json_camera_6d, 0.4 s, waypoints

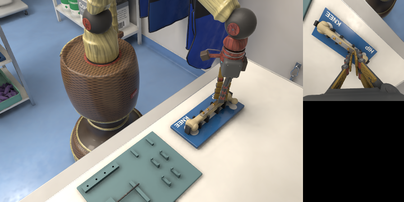R 240 -15 922, 0 70 71, 10 -71 70, 7. Base. Camera 730, 0 -70 -72
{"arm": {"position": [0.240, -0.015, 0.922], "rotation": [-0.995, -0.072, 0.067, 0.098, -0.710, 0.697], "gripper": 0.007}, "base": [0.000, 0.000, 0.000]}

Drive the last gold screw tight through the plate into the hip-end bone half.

{"arm": {"position": [0.238, -0.012, 0.919], "rotation": [-0.567, -0.588, 0.577, 0.824, -0.405, 0.397], "gripper": 0.017}, "base": [0.000, 0.000, 0.000]}
